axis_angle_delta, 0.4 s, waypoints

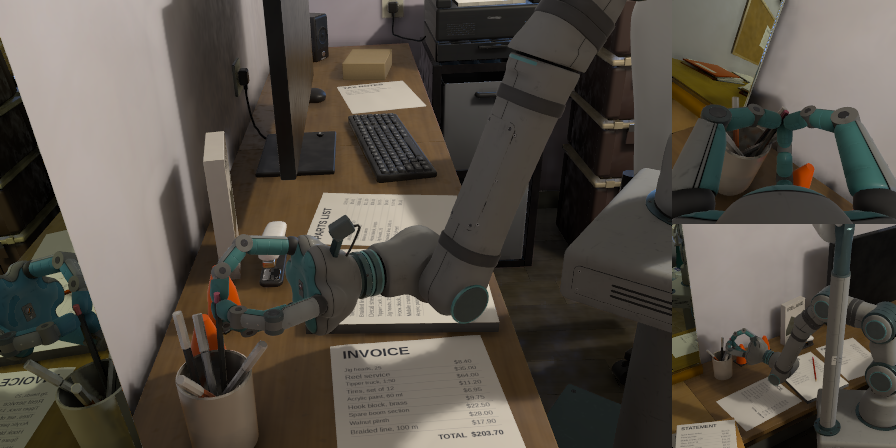R 412 591 164, 44 89 10, 90 -43 -10, 4, tips 0 -15 160, 8 6 161, -8 6 161. Camera -105 968 590, 58 -67 -47, -78 -63 -5

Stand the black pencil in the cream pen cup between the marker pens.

position: 0.4 -0.5 -0.1; gripper: 3.3; thumb: 0.0 -1.7 0.0; index: 1.7 1.0 0.0; middle: -1.7 1.0 0.0
